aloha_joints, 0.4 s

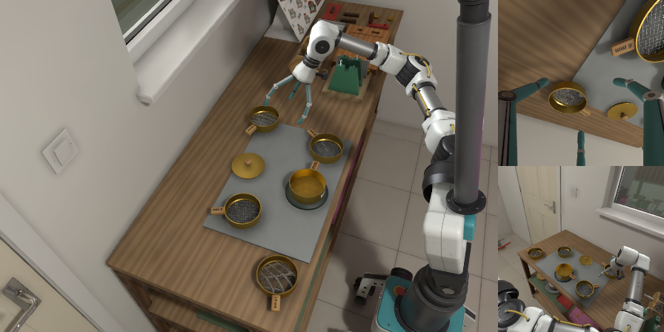R joints 107 66 -69 85 -86 88 105, 691 -344 112, 34 23 -91, -11 97 21, 148, tips 0 -81 199, 69 40 199, -69 40 199. Torso joints 147. Camera 278 726 1156, 31 -56 -77, -90 -42 -6
[1.873, 1.153, -1.201, 1.482, -1.493, 1.541, 1.834, 0.84, 0.000, -0.081, 0.199, 0.069, 0.040, 0.199, -0.069, 0.040, 0.199, 0.147]

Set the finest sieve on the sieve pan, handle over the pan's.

[2.061, 0.986, -1.345, 1.456, -1.762, 1.561, 1.914, 0.85, 0.000, -0.081, 0.200, 0.070, 0.040, 0.199, -0.070, 0.040, 0.199, 0.147]
